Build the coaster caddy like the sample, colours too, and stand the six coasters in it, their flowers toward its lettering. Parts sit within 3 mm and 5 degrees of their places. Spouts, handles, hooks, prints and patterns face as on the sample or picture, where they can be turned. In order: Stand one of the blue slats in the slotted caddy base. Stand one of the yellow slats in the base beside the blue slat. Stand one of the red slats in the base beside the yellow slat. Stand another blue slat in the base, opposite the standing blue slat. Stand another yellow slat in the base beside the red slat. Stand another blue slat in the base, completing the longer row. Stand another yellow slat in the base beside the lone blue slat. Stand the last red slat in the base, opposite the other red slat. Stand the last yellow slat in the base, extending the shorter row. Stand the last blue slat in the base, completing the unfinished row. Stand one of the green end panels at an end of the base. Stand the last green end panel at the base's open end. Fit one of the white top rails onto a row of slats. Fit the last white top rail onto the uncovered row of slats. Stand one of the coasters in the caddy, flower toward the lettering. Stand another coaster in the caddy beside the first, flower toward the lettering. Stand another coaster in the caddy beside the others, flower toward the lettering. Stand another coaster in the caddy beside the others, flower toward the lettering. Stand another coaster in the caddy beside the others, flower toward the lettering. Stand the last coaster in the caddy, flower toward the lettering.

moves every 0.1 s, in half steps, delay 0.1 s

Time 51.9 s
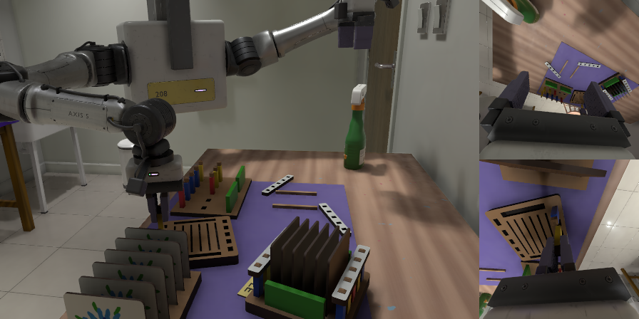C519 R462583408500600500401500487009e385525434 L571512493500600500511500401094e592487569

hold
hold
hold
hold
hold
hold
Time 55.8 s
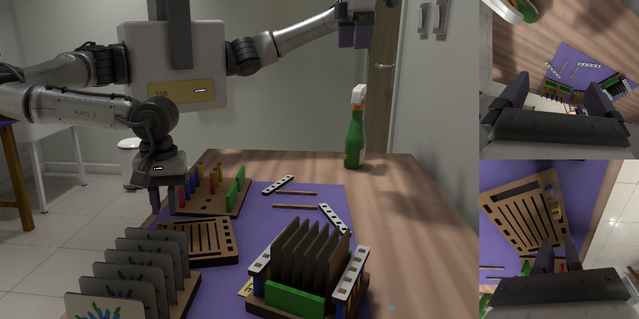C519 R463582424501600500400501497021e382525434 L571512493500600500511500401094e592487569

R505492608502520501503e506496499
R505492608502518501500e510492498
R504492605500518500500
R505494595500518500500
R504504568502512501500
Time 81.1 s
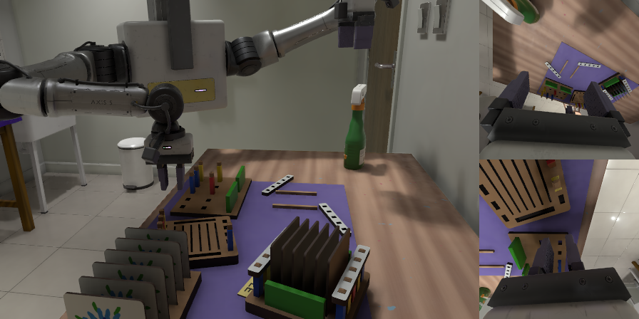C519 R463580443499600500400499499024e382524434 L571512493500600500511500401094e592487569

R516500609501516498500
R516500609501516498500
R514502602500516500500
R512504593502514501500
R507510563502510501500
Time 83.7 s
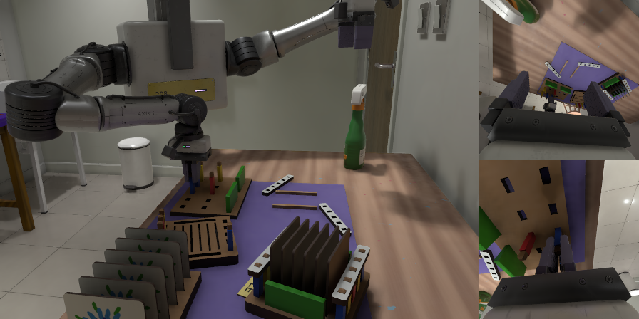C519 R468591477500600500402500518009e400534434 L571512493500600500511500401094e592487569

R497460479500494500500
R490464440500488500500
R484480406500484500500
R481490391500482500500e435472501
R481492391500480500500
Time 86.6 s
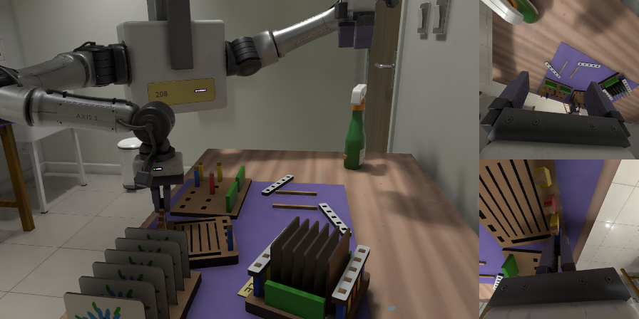C519 R459587428500600499401500486009e379527435 L571512492500600500511500401094e592487569

R496528505
R495544506503500503500
R494548511
R493548512505500504500
hold
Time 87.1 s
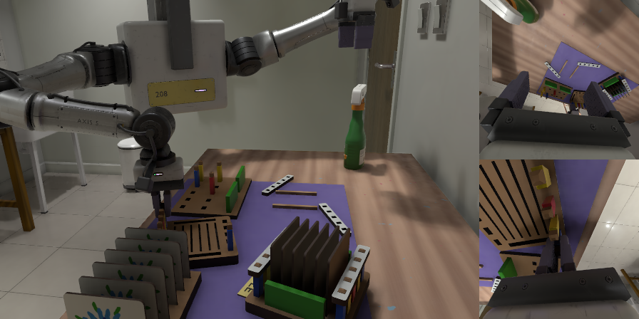C519 R459590428500600499401500486009e379528435 L571512492500600500511500401094e592487569

hold
R495522506503500503500
R499504502502500501512
R500500500
hold
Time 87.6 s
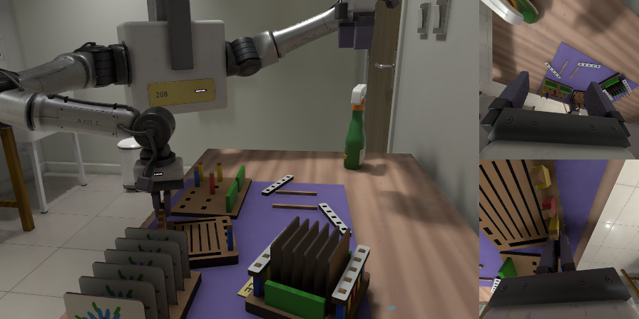C519 R459590428500600499401500486009e379528435 L571512493500600500511500401094e592488569

hold
hold
hold
R500496500
R500476500
R500452503500502500500
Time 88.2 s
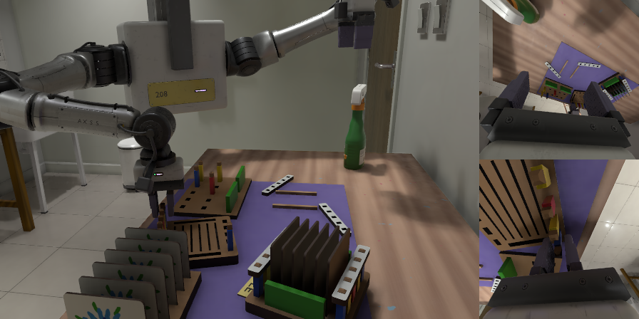C519 R459589428499600500401499486021e379528435 L571512493500600500511500401094e592487569

R508436519498506499503
R515438541500510500500e508464496
R526462568500512500500
R533490589500512500500
R537504600500512500500
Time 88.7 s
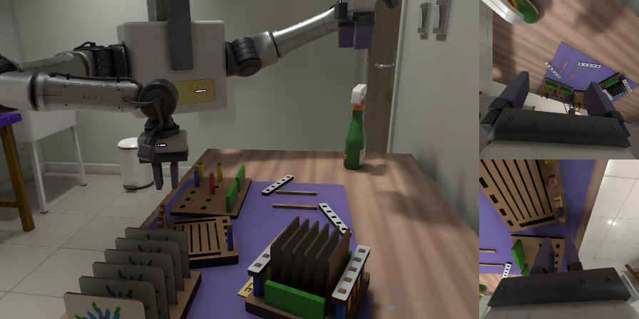C519 R462576436500600500400500493024e381521434 L571512493500600500511500401094e592488569

R537508600502512501500
R537508600502512501500
R538506599501512498500
R538506599501512498500
R535506599500510500500e580506504
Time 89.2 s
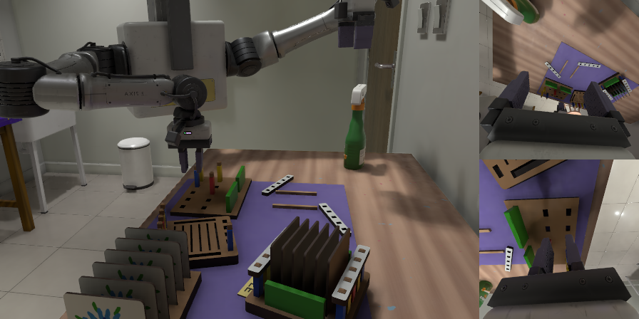C519 R473578465500600500400500505024e401525433 L571512493500600500511500401094e592487569

R535506599500510500500e586508509
R536506597500512500500e589512514
R536508592501512498500e588510519
R531506582501510498500e579512521
R518512557502506501500e554514516
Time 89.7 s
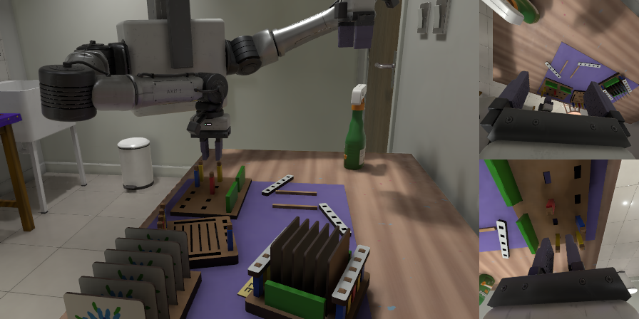C519 R483580490500600500401500515024e424527436 L571512493500600500511500401094e592487569

R510516532502504501500e530518511
R504516511e510510503
Re502506501
hold
hold
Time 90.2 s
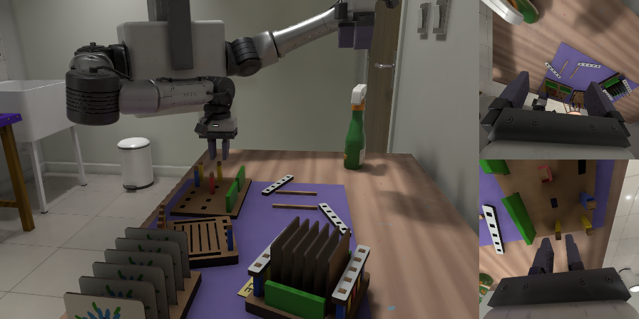C519 R485582496500600500401500517024e428529438 L571512493500600500511500401094e592487569

hold
hold
R500518500
R501534498
R500542500
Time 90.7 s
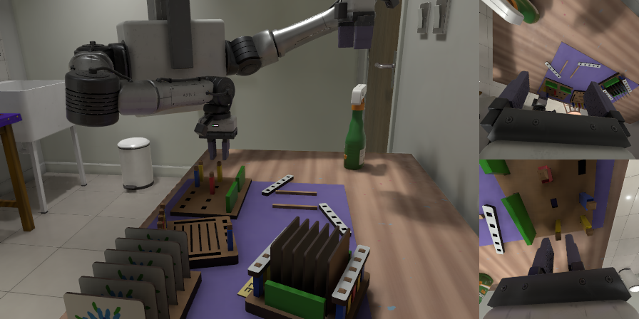C519 R485583496500600500401500517024e428530438 L571512493500600500511500401094e592487569

R500536500498502499500
R500522500
hold
hold
R500500500500500500476
hold
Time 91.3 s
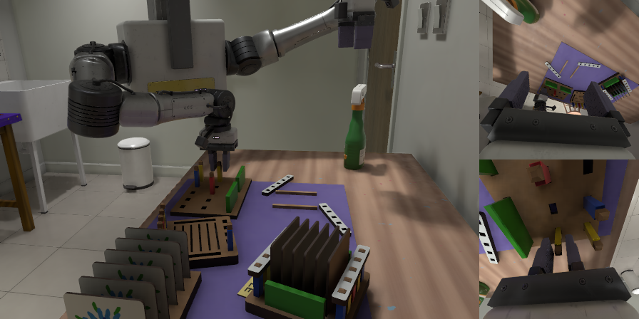C519 R485591496500600500402500518024e428535439 L571512493500600500511500401094e592487569

hold
hold
hold
hold
R500496497
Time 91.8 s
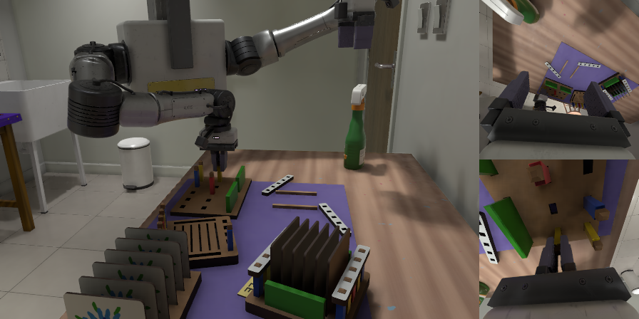C519 R485591496500600500402500518009e428535439 L571512493500600500511500401094e592487569

R501476493500498500500
R502458481500496500500
R506456445500494500500
R510466410500492500500
R511472392500490500500e447464482
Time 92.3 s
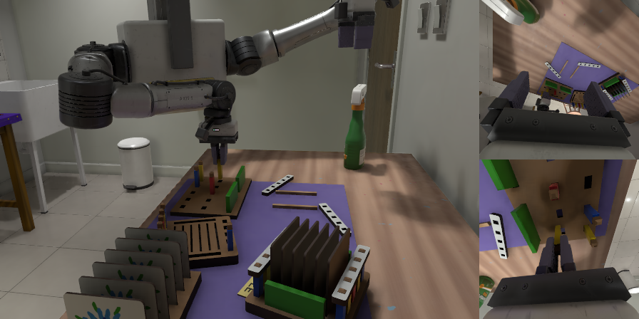C519 R486583488500600500401500515009e424530437 L571512493500600500511500401094e592487569

R511474392500490500500
R513474394500490500500
R513474394498490499500
R513476394498490499500
R513476394500490500500
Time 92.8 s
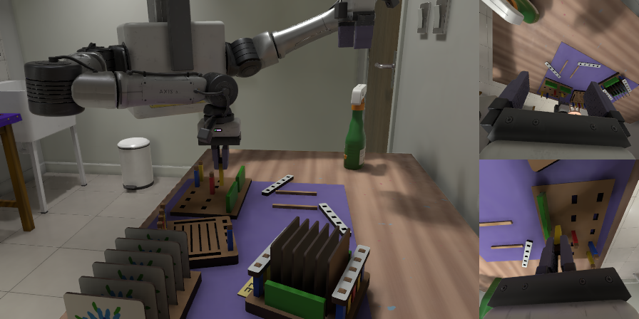C519 R489576460500600500400500505009e412524434 L571512493500600500511500401094e592488569

R513476394499490502500e488480498
R513476394497490500500e496482499
R513476394498490499500e500486500
R511482395500488500500e512492502
R511498395500488500500e516498503
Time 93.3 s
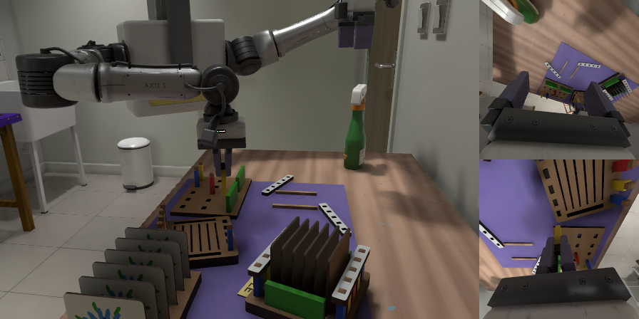C519 R492570429500600501400500495009e410519433 L571512493500600500511500401094e592487569

R511520402498490499500
R510548428498492499500
R507570457497492500500
R502568481499494502500
R501552496500496500500
